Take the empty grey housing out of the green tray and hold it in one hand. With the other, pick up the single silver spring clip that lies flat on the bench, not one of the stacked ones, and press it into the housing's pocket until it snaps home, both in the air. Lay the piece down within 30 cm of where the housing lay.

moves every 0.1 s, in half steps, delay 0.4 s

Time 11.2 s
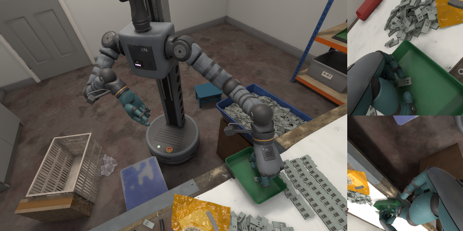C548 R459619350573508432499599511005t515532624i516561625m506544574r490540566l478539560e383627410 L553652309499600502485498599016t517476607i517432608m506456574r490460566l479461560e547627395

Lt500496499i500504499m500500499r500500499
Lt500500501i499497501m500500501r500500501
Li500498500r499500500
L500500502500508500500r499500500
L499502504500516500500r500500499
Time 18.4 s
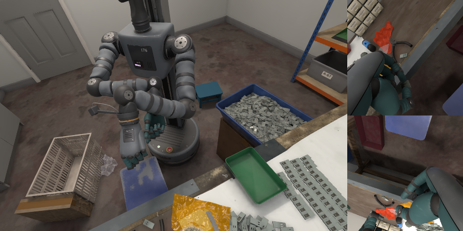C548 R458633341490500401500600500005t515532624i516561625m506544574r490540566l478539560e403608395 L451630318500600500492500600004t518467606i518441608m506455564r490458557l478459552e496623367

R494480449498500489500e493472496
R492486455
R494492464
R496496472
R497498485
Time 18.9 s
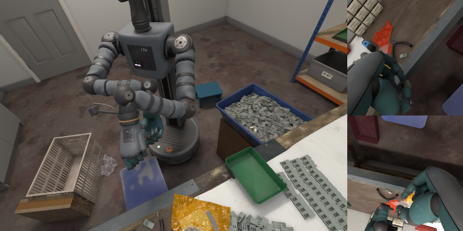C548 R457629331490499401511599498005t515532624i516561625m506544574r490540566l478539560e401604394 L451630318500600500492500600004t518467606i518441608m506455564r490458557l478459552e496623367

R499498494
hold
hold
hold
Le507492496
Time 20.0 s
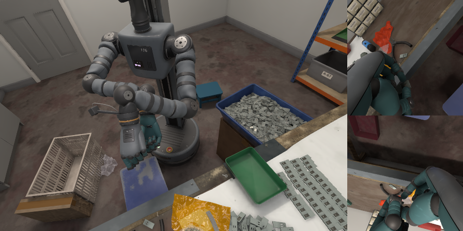C548 R456628322490499401512599498005t515532624i516561625m506544574r490540566l478539560e402602394 L451630318500600499492501600004t518467606i518441608m506455564r490458557l478459552e499621365

Le525450492
Le522448493
Le517452496
Le509468498
hold
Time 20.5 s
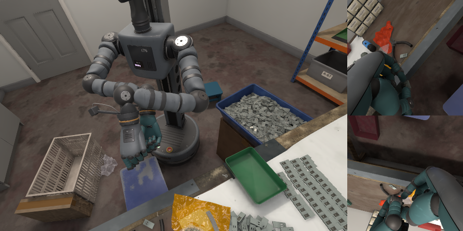C548 R456628322490499401512599498005t515532624i516561625m506544574r490540566l478539560e402602394 L451630318500600499492501600004t517467607i519441608m506455564r490458557l478459552e508608362

hold
hold
R499498498498506500500
R500498492495514497500
R500500492
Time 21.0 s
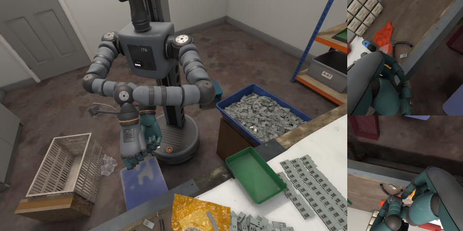C548 R456628322490499401512599498005t515532624i516561625m506544574r490540566l478539560e402602394 L451630318500600500492500600004t517467607i519441608m506455564r490458557l478459552e513598361

R499500496
hold
R498498501
Rt500502500i500499500
Rt500504501i500497501
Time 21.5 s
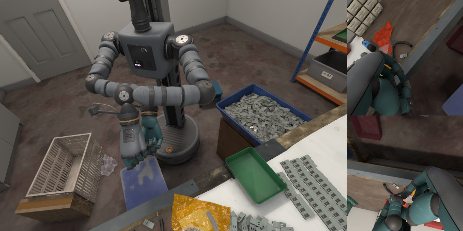C548 R456628320483497401513599495005t515532624i516561625m506544574r490540566l478539560e405602393 L452630318500600500492500600004t517467607i519441608m506455564r490458557l478459552e513599361

Rt500504500
Rt500504500i501496500
Rt500505500i501494500
Ri501494500
Rt500505500i501494500
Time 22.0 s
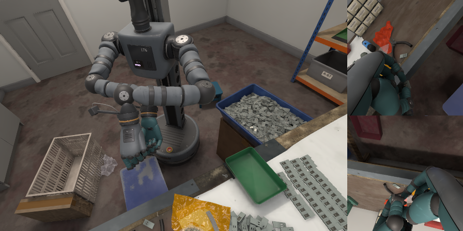C548 R456628320484497401513599495002t515535625i516559626m506544574r490540566l478539560e405602393 L451630318500600500492500600004t517467607i519441608m506455564r490458557l478459552e513599361

Rt500503498i500495498r500500499
Rt500508496i501491496m500500498r500500498l501500498
Rt501513495i502487495m500500497r500500497l501500497
Ri502487495m500500497r500500497
Rm500500497r500500497l501500497 Lt501497498
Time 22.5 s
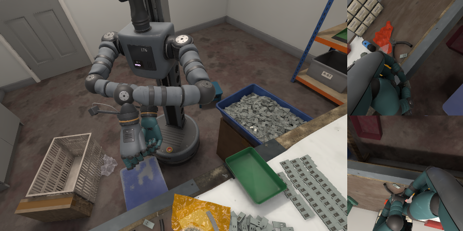C548 R456628320484497401513599495000t515539625i517555626m506544574r490540566l478539560e405602393 L451630318500600500492500600004t517467607i519441608m506455564r490458557l478459552e513599361

Rm500500497r500500497
Rm500500497r500500497l500500498
Rm500500497r500500497l500500498
Lt500498498i500503499
Rm500500497r500501497l500501498 Lt500499500i500501500
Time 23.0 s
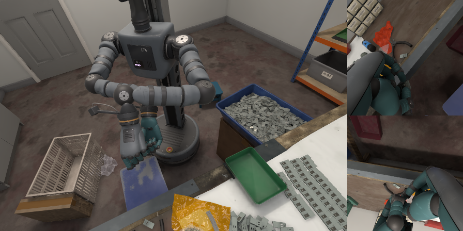C548 R456628320484497401513599495000t515540624i516554626m506544570r490540562l479539556e405602393 L451630318500600500492500600004t517467607i519441607m506455564r490458557l478459552e513599361

Lt500501500i500499500
Rm500500497l500501498 Lt500502500
Lt500503500i500497500
Rm500501498r500501499l500501499 Lt500504500i499495500m500500502r500501502l500501501
Lt500502500i499495500m500501505r500502503l500501504
Lm500501507r500503504l500501503
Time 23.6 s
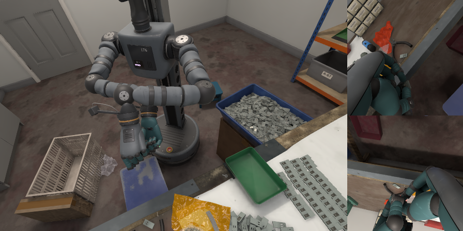C548 R456628320484497401513599495000t515540624i516554626m506544566r490540558l479540553e405602393 L451630318500600500492500600004t517468607i518441608m506455564r490458557l478459552e513599361

Rr499501499l500501499 Lm500500506r500502504
L497490503m500500505l500500502
L497482503r500500502
L495476503r500500502
L495474503l501500502
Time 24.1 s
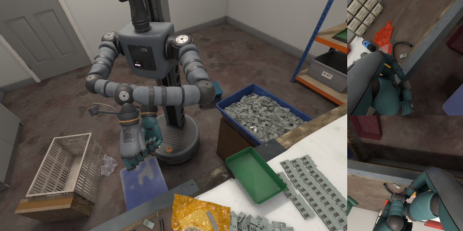C548 R456628320484497401513599495000t515540624i516554626m506545563r490541557l478541552e405602393 L451630318500600500492500600010t517471607i518435608m506456569r490460560l478460555e513599361

L495472503r500500502
L495474503r500499501
L498482501r500499501l500500501
Lr500499501l500501501
hold
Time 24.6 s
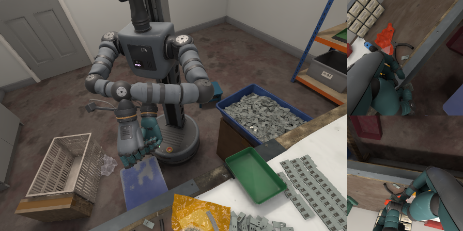C548 R456628320484497401513599495000t515540624i516554626m506545563r490542556l478542551e405602393 L451625318500600500492500600010t518471607i518435608m506456574r490461564l478460557e511597361

hold
L514494483
L533486465500498502500
L550484463488492505500e537492507
L558488471475486508500
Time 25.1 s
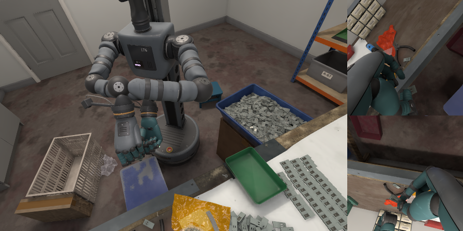C548 R456628320484497401513599495000t515540624i516554626m506545563r490542556l478542551e405602393 L450622318500600500492500600010t518471607i518435608m506456574r490460566l478461559e510595360

L560490482471484509500
L558494489469486509500
L557498495469486509500
L558502499469484509500
R493500511500494502500 L562504500470482507500
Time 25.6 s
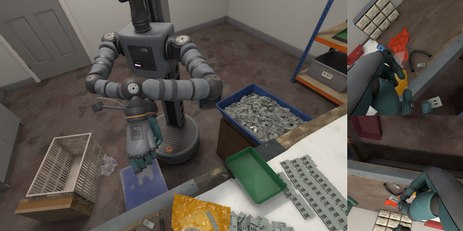C548 R456628320484497401513599495000t515540624i516554626m506545563r490542556l478542551e405602393 L462619309496599488485511598010t518471607i518435608m506456574r490460566l478461559e519594362

R487500521501486502500 L565504503470482505500
R481498528501478502500 L570504507470480505500
R480498530500472502500 L576508510472480504500
R481498528499470504500 L584510512475478502500
R481498526501472504500 L589512515477474503500
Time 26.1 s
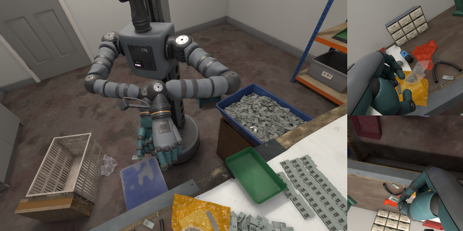C548 R455628321487497401512599496000t515540624i516554626m506545563r490542556l478542551e403602393 L479619307493591459469537587010t518471607i518435608m506456574r490460566l478461559e535599370

R484498525501472502500 L594516519481474502500
R484498523501470502500 L596518519487474501500
R485498521501470502500 L596518521494474501500
R483500521499472504500e457484525 L595518525500472500500
R485500521499472504500 L592520526508474502500
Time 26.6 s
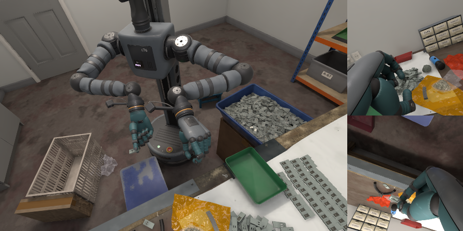C548 R451628328513498401510599499000t515540624i516554626m506545563r490542556l478542551e387602398 L502621309502578437451556567010t518471607i518435608m506456574r490460566l478461559e549600383

R485498519501470502500 L592522528514474503500
R485498519501470502500 L590522528519474505500
R485498519501472502500 L586524529525476508500
R485498519501472504500 L577524529526478510500
R485498519501470504500 L572522528528480511500
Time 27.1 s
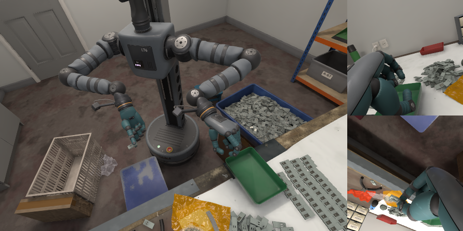C548 R448628334540500408507600502000t515540624i516554626m506545563r490542556l478542551e373599405 L529627315516577439435555553010t518471607i518435608m506456574r490460566l478461559e559595396

R485498519500470502500 L563522528528482513500e510496525
R485498519500470502500 L559524529528484513500e506498520
R485498519501470504500 L555526528529486515500
R485498519501472504500 L555528530529486515500
R484500523499472504500e488502516 L550530531527486517500e501498506
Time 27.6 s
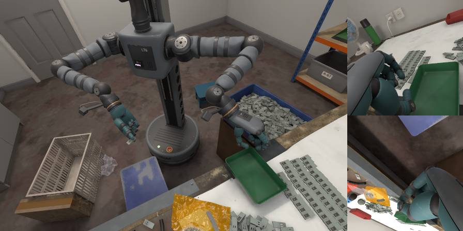C548 R445627339564502423503600505000t515540624i516554626m506545563r490542556l478542551e364593412 L551634324519591463420536548010t518471607i518435608m506456574r490460566l478461559e563588406

R484498525500470502500 L548532532527488517500
R486498525501472502500 L541536537521492515500
R488498524501474502500 L536542539516494512500
R489498522500480502500 L527538535
R492500517498488501500 L514526526
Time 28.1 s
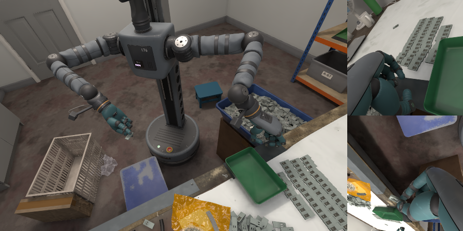C548 R441627345582505443498600506000t515540624i516554626m506545563r490542556l478542551e359588418 L566643333507599490410510543010t518471607i518435608m506456574r490460566l478461559e564586411

R495500511498494500500 L505512515
hold
hold
hold
hold
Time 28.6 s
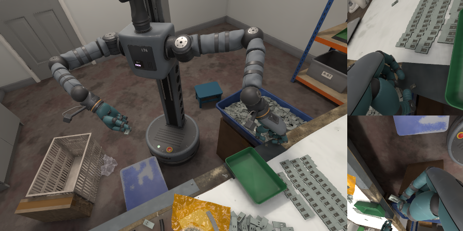C548 R439627350591506458496600505000t515540624i516554626m506545563r490542556l478542551e356593422 L573653342500600500408500540010t518471607i518435608m506456574r490460566l478461559e565584416

R500498502t502512496r500501500 L499512496
L500524492t500497499i500502499m500500499r500500499
L501524496t500499499i500501500m500500501r501500500
L498518500t500498499i500502500m499500500r500500499
L500512502500500500500t500497499i500503499m500500497r500500497l501500497
L499508504
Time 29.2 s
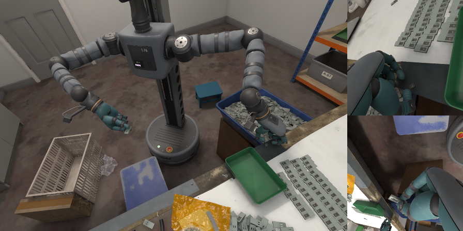C548 R439627351591506459496600505000t515540624i516554626m506545563r490542556l478542551e356594422 L573655341500600500408500540010t518471607i518435608m506456574r490460566l478461559e564584415

Lt500501501i500500501m500500501r500500501l500500501
L498500501i500498501m500500502l500500502
Lt500500501i500501502m500500503
Lt500496500i500504501
hold
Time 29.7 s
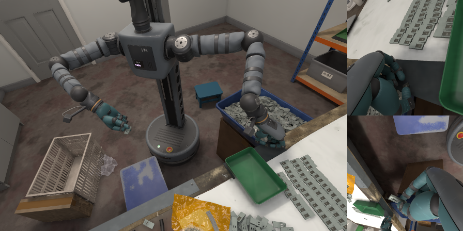C548 R439627351591506459496600505000t515540624i516554626m506545563r490543556l478542551e356593422 L573659341500600500408500540005t518467605i518438606m506457571r490460563l479461557e564585413

Lt500496500i500505500
Li501505500
Lt500498500
Lt500498500i501504501
Lt500502500i500500501
Lt500500499i500502499m500500499
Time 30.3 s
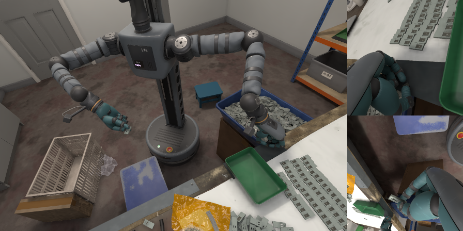C548 R439627350591506459496600505000t515540624i516554626m506545563r490543556l478542551e356593422 L573659340500600500408500540000t518465606i518442607m506457574r490460566l479461559e564586413

Lt500498498i500503498m500500497r500500497l500500498
Lt500496498i500504498l501500497
Lm500500497r500500497
L499500504m500500497r500500497l501499497
L499494504m500500497r500500497
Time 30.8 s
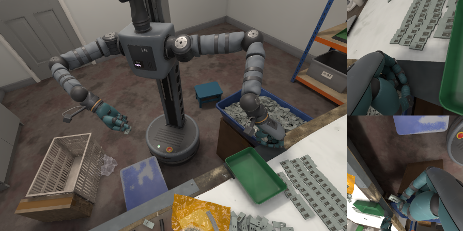C548 R439627351591506459496600505000t515540624i516554626m506545563r490543556l478542551e356594422 L573659340500600500408500540000t518464606i519445607m506457574r490460566l479461559e564586413

L499486504m500500497r500500497l500500498
L500480502m500500497r500499497l500500498
L500478502
L500474502t501496498m500499497l500499499
L498472501
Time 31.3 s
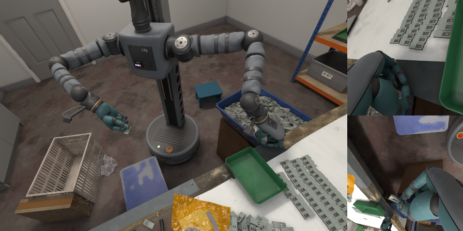C548 R439627350591506459496600505000t515540624i516554626m506545563r490543556l478542551e356594422 L573658341500600500409500540000t517464606i519446607m507457569r490460561l479460555e564585413

L498472501r499499499l500499499
L500474502
L500484502
L500494502
L500498502
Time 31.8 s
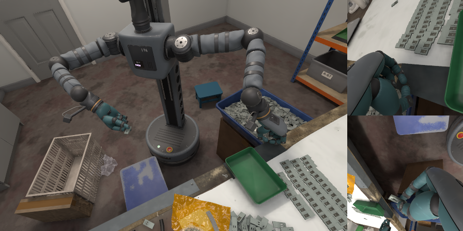C548 R439627351591506459496600505000t515540624i516554626m506545563r490543556l478542551e356593422 L573652340500600500408500540000t517465606i519446607m507456565r490459558l479460553e564584415

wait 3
L489480485500502500500
L477462466500504500500
L464458461495514497500
L457458465490526491500
L455462475486532488500
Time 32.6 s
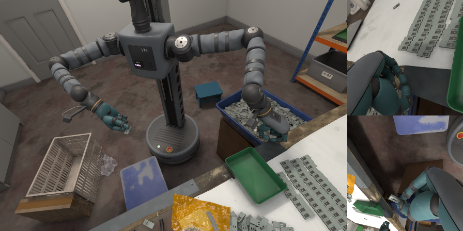C548 R439627351591506459496600505000t515540624i516554626m506545563r490543556l478542551e356593422 L573649340500600500408500540000t518465606i519446607m507455564r490458557l478459552e564584416

L455468481484532488500
L456474485484530488500
L453476489484530488500
L453478491484532488500
L454480493485532486500
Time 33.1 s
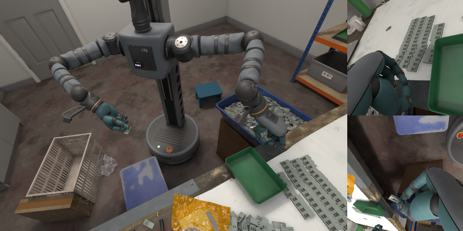C548 R439627350591506459496600505000t515540624i516554626m506545563r490543556l478542551e356593422 L564639331504600494417507555000t518465606i519446607m507455564r490458557l478459552e564586412

L454482495487530487500
L451482497487532487500e502504507
L451484497487532487500
L451484498486532488500
L449486500489532487500
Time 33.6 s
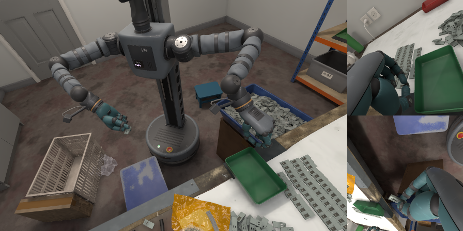C548 R439627351591506459496600505000t515540624i516554626m506545563r490543556l478542551e356593422 L552632326513596477439526575000t518465606i519446607m507455564r490458557l478459552e564584415

L449484500491532487500
L449486500491534487500
L448486502491534487500
L446488503493532486500
L446486503493534486500
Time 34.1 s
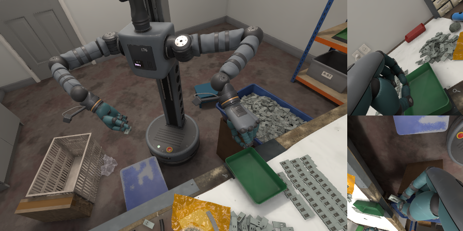C548 R439627351591506459496600505000t515540624i516554626m506545563r490543556l478542551e356593422 L539628324516591462468541585000t518465606i519446607m507455564r490458557l478459552e565584417

L446488503493534488500
L446488503495534488500
L443488505497534487500
L445488505497534487500
L445488507497534487500
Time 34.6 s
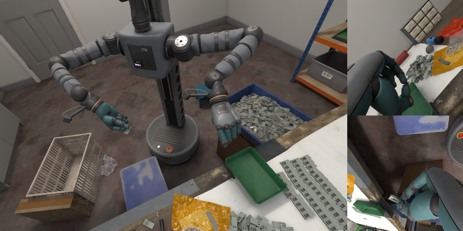C548 R439627350591506459496600505000t515540624i516554626m506545563r490543556l478542551e356593422 L524624323513586451502550587000t518465606i519446607m507455564r490458557l478459552e565583417

L443488507499534487500
L443490507501536488500
L445492507503536488500
L444492509503534488500
L444490509503534488500
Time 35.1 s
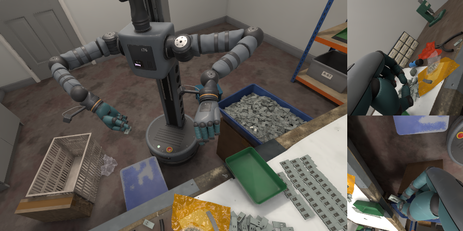C548 R439627350591506459496600505000t515540624i516554626m506545563r490543556l478542551e356593422 L509621323506583445535550579000t518465606i519446607m507455564r490458557l478459552e564584414

L444492509505534489500
L444494509507534489500
L446494510507534487500
L446494512509534488500
L446492512509534488500
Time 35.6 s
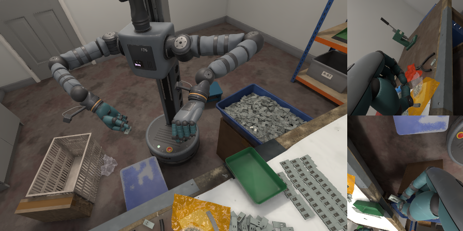C548 R439627351591506459496600505000t515540624i516554626m506545563r490543556l478542551e356593422 L493619325498584446565542563000t518465606i519446607m507455564r490458557l478459552e563586407

L446494512509534488500
L447496514511534488500
L447496514513532489500e452522441
L447496514513532489500
L447496514513532489500
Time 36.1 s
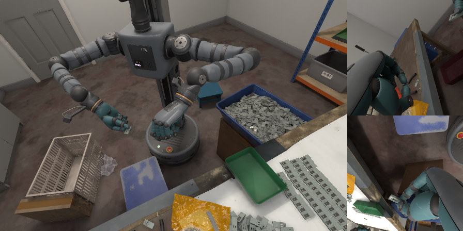C548 R439627350591506459496600505000t515540624i516554626m506545563r490543556l478542551e356593422 L477618327491589455586530542000t518465606i519446607m507455564r490458557l478459552e557595393

L449498516515532487500
L451500517515530487500
L450500519515530489500
L452502519517530488500
L452502521517528488500
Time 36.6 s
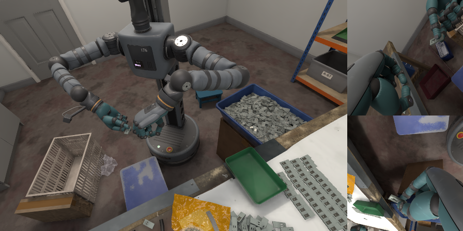C548 R439627350591506459496600505000t515540624i516554626m506545563r490543556l478542551e356593422 L463617330489595470597516515000t518465606i519446607m507455564r490458557l478459552e544600377

L451504523517528488500
L452508528517522490500
L456510530514516491500
L473504520508508494500
L492500508
